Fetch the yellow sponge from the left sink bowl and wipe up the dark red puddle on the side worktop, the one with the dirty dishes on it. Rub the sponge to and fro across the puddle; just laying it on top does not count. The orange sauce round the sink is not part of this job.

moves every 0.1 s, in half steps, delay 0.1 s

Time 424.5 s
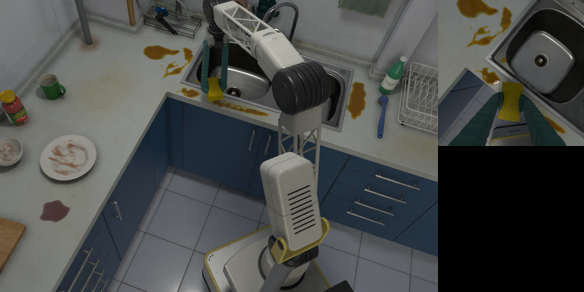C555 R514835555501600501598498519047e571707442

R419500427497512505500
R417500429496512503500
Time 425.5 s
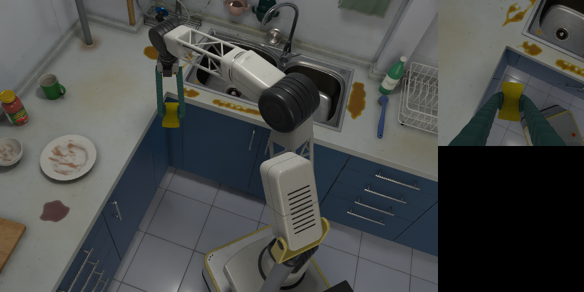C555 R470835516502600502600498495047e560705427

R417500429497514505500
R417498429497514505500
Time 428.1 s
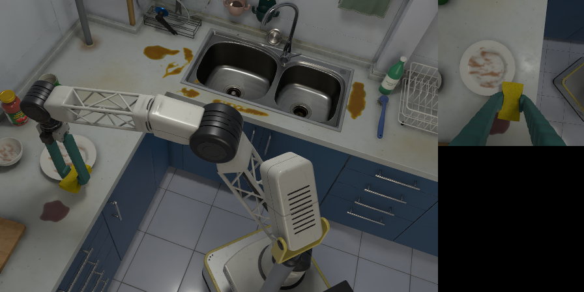C555 R388835437500600500594500467047e513720410

R480512406
R478516404
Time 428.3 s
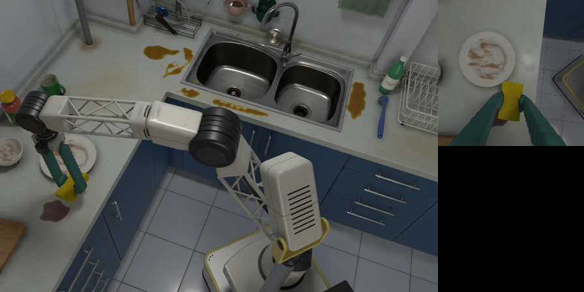C555 R386837427501600501594500467047e512720405

R479534412
R483552428
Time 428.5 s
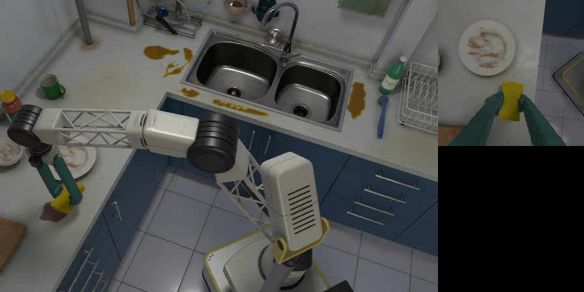C555 R384840417501600501594500467047e511721401

R491560455
R497558480
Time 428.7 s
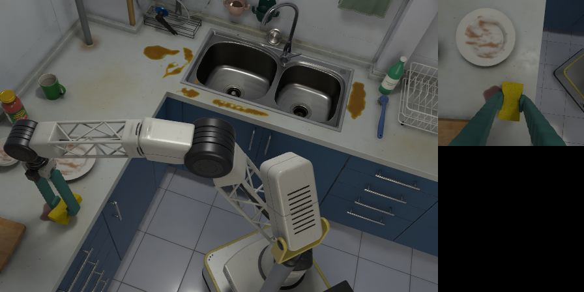C555 R383846412501600501594500467047e509721399

R499546494
R498532500
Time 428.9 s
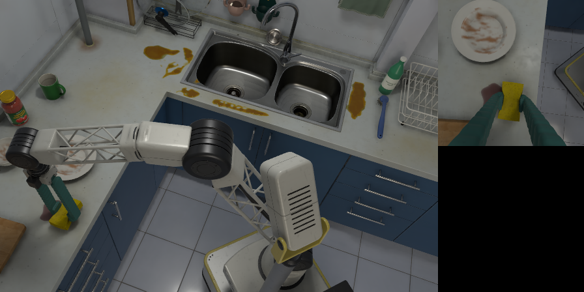C555 R383852411501600500594499467047e508722399

R483516507
R462506514
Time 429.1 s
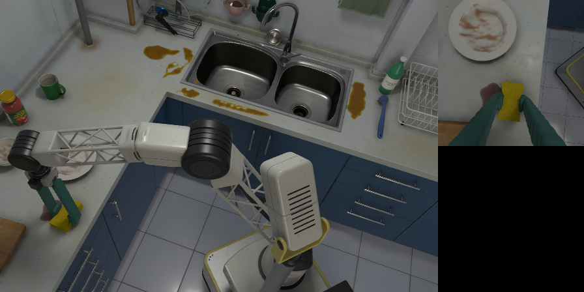C555 R381854412500600500594500467047e506723400

R431504526
R410502533
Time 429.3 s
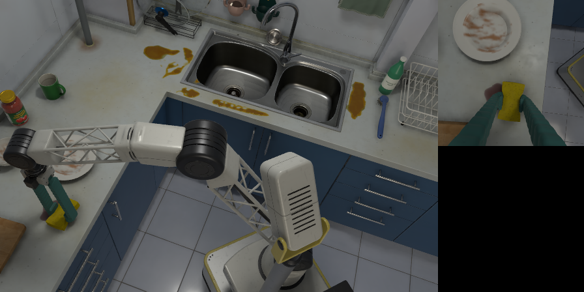C555 R375854414500600500594499467047e500727401

R408504534
R419502530
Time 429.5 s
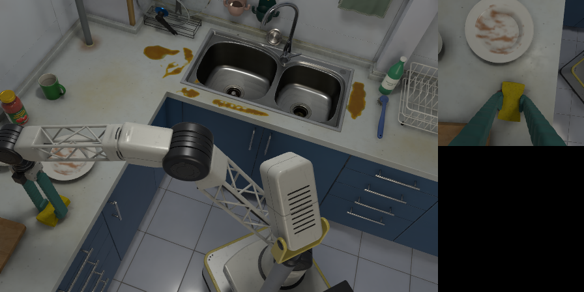C555 R363854418502600499594498467047e490734403

R450502517
R486502502
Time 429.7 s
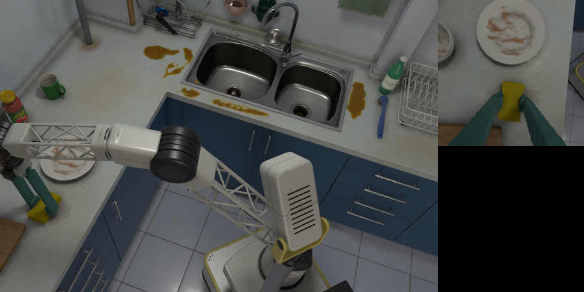C555 R359854419502600499594498467047e484739405

R528500486
R563500473
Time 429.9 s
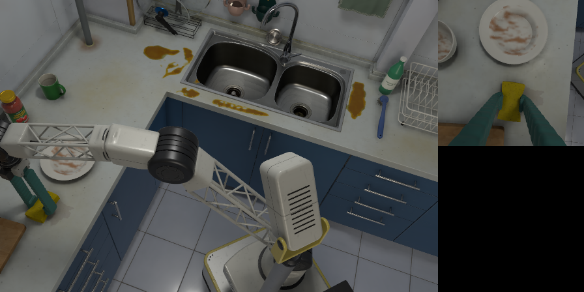C555 R361854418501600500594499467047e487736404

R588498463
R595498460
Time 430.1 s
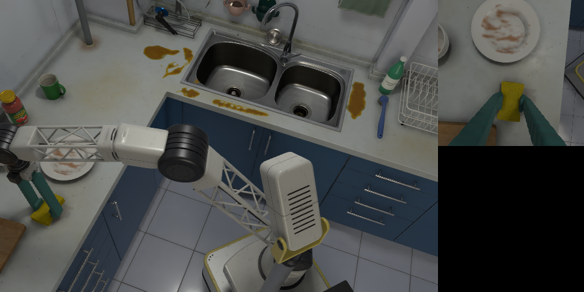C555 R369854415499600500594501467047e497729401

R580498464
R551500474
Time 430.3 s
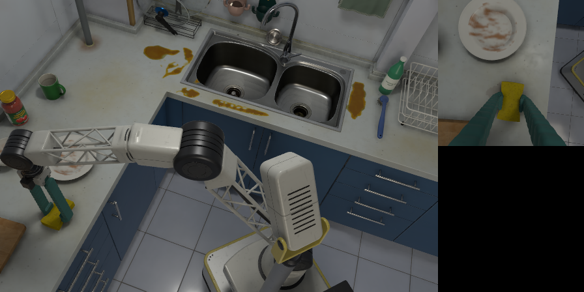C555 R379854410498600500594502467047e506723399

R507502495497502494500
R469500511
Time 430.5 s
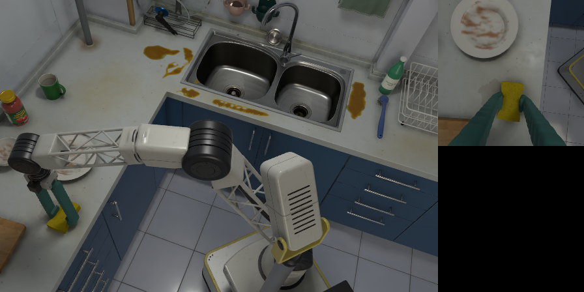C555 R381854409499600500594501467047e507723399

R431502526499500496500
R408502534
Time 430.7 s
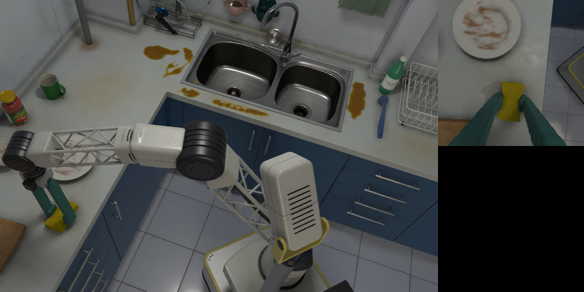C555 R374853412501600500594499467047e500727400

R404506534
R418502530
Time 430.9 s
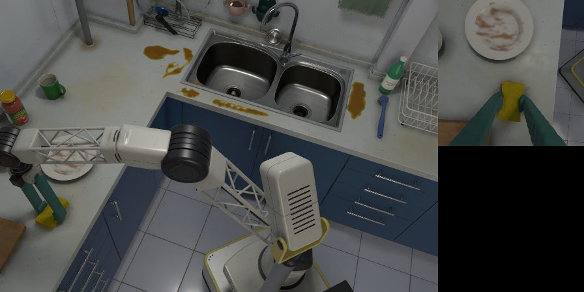C555 R364854415502600500594498467047e489735402

R451502521
R488502512
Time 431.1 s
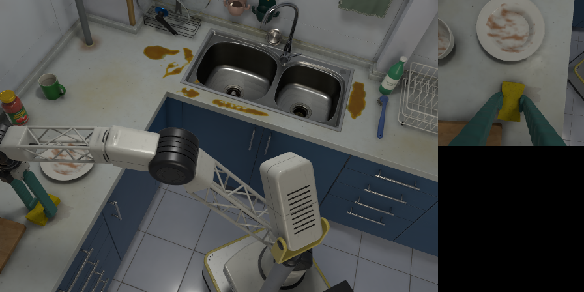C555 R358854417502600499594498467047e483740404

R532498499
R567500490
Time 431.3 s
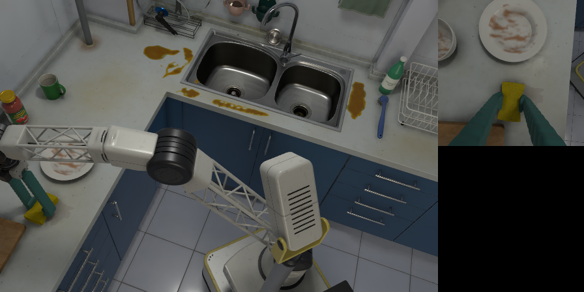C555 R360854417501600500594499467047e487737403

R594498482
R600500479
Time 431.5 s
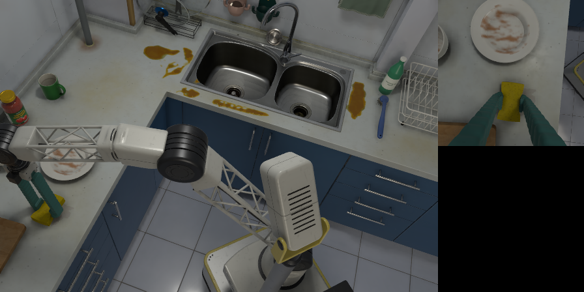C555 R370854416500600500594500467047e497729402

R583500484
R555500492
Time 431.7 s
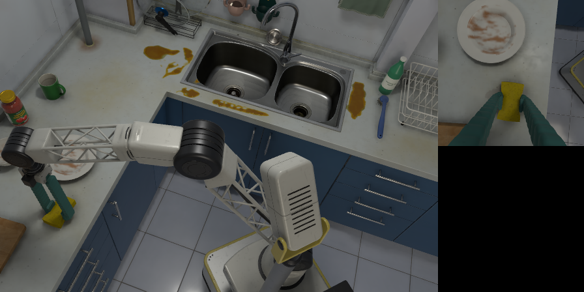C555 R380854414499600500594501467047e506723400

R511502504
R470500515
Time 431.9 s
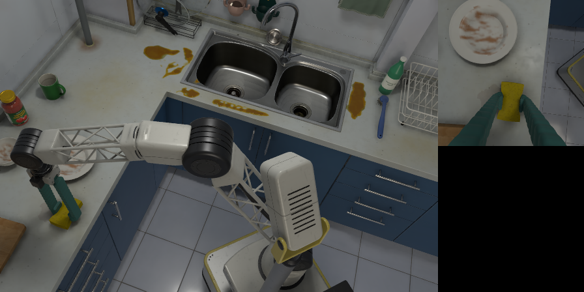C555 R382854414500600500594500467047e508722401

R431504524
R410500531
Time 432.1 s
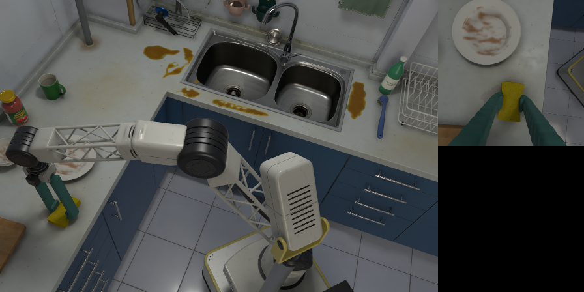C555 R376854416501600500594499467047e501727402

R404504534
R418502530500500500500
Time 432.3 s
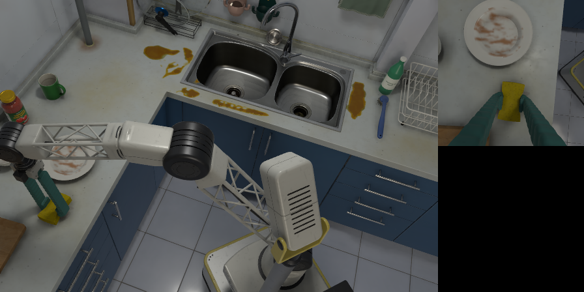C555 R366854420502600499594498467047e490734404

R448504518
R484502504
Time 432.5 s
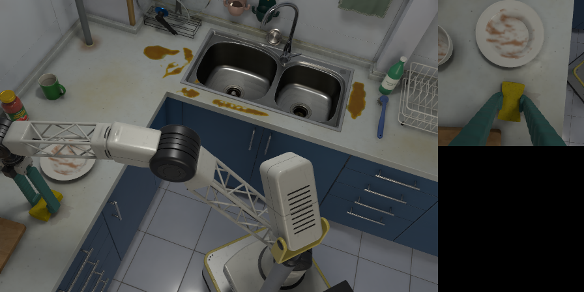C555 R359854422503600499594497467047e484739406

R528498486
R562500471
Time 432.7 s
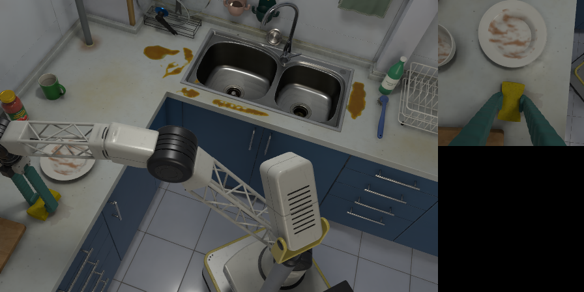C555 R362854421502600500594498467047e487737405

R587498461
R593500460
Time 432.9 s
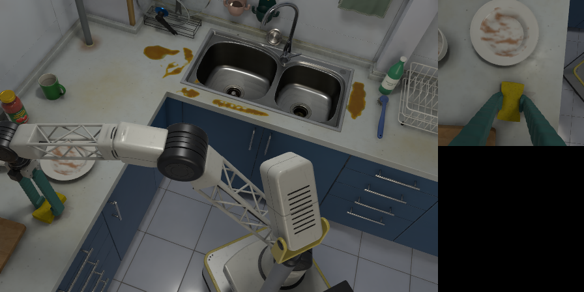C555 R371854416500600500594500467047e497729402

R578500466
R553500476
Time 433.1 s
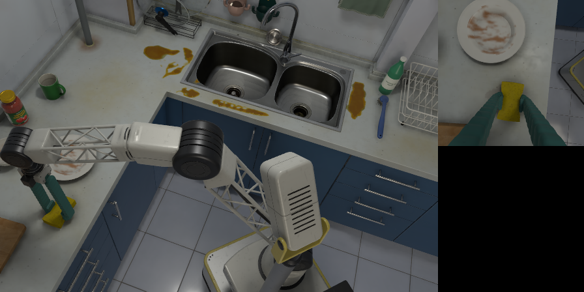C555 R379854413500600500594501467047e506723400

R526500486
hold
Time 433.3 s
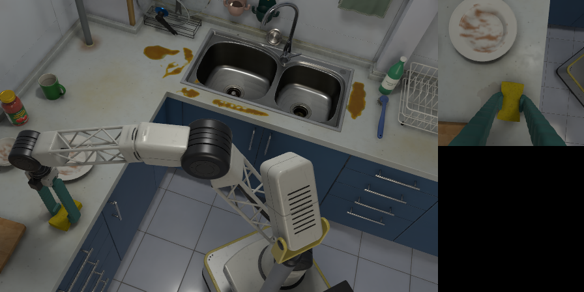C555 R383854411500600500594500467047e508722399

hold
hold
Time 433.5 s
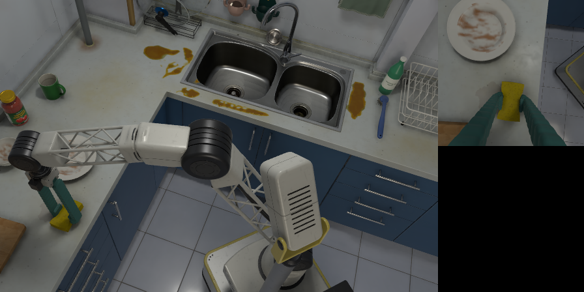C555 R383854411501600500594499467047e507722400

R497484494
R494464485
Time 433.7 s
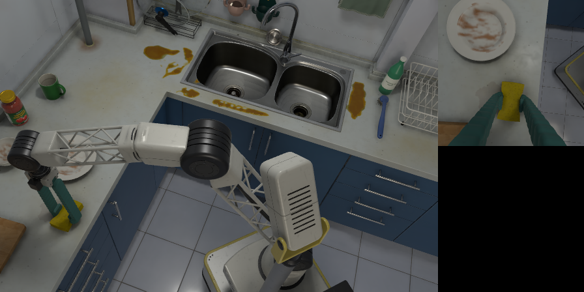C555 R383853411501600500594498467047e507722399

R484454460
R476456433
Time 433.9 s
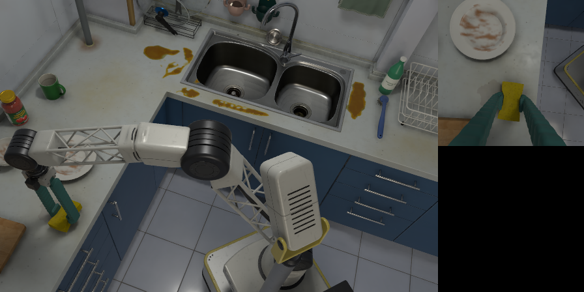C555 R381848407501600500594499467047e507723398

R469474414
R468494406
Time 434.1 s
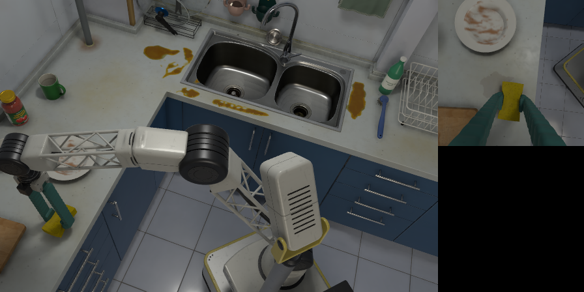C555 R378844398501600500594499467047e504724394

R471522415
R478538432
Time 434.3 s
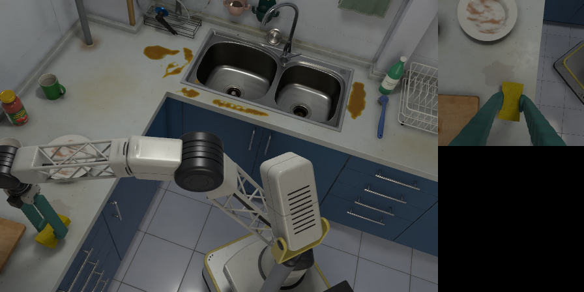C555 R375846388502600501594498467047e501726389

R486538460
R493532483
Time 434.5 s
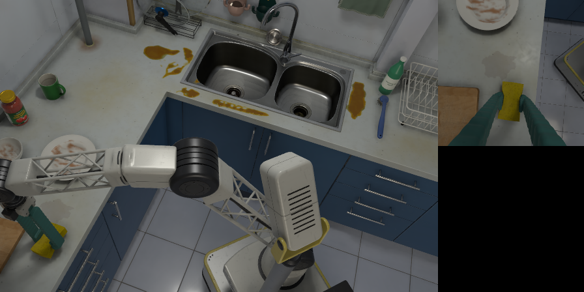C555 R373851383502600501594498467047e498728387

R497518496
hold
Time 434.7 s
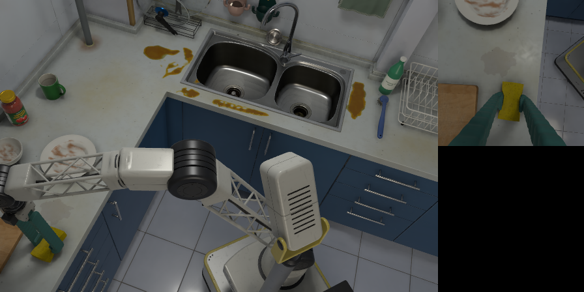C555 R373853382502600500594498467047e498728387

R502500502498500502500
R502500502
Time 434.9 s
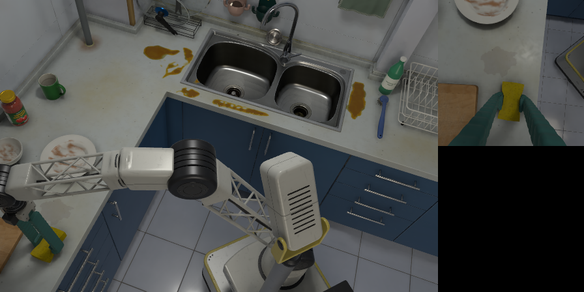C555 R373853382501600500594499467047e499728387

hold
hold
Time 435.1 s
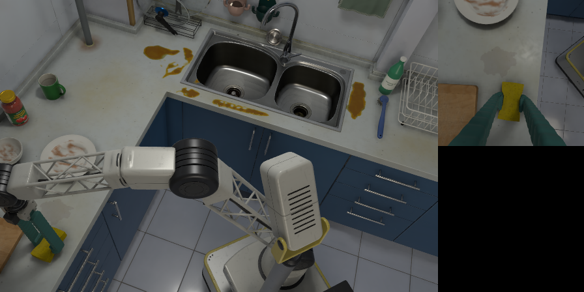C555 R373853382501600500594499467047e499727387

R500500500500500502540
R500500500500500502540
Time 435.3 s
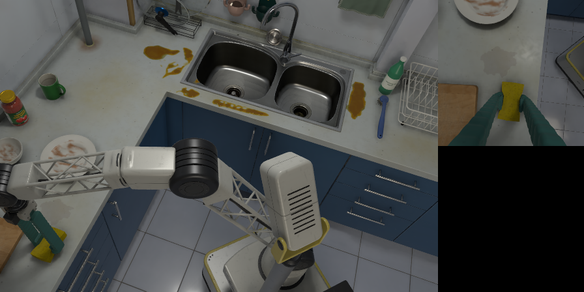C555 R373853382501600500594499467047e499727387

R500500500500500502540
R500500500500500500540
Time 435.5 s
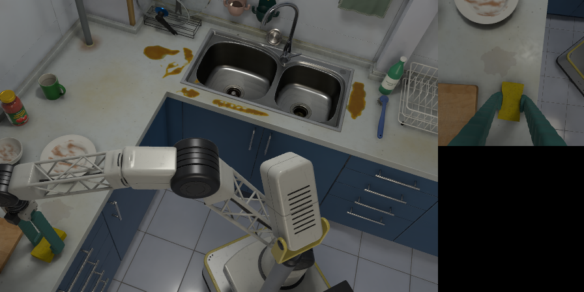C555 R373853382500600500594500467059e500727387

hold
hold
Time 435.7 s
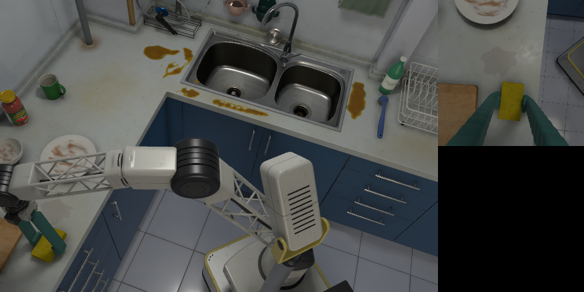C555 R373853382500600500594500467074e500727387

hold
hold
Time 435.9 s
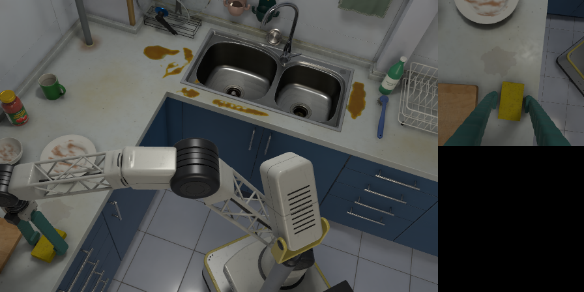C555 R373853382500600500594500467091e500727387

hold
hold
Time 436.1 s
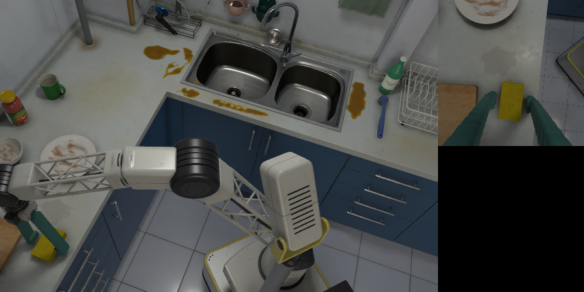C555 R373853382500600500594500467092e500727387

R500490500
R500472500
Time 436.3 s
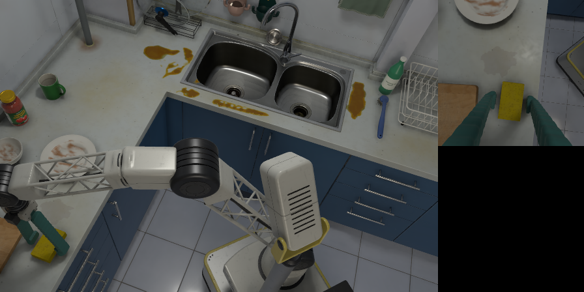C555 R373852382500600500594500467092e500727387

R502446500
R506424499
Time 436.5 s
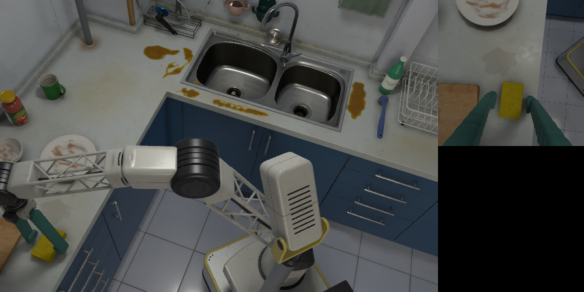C555 R373847382500600500594500467092e501726387

R518410499
R538410500
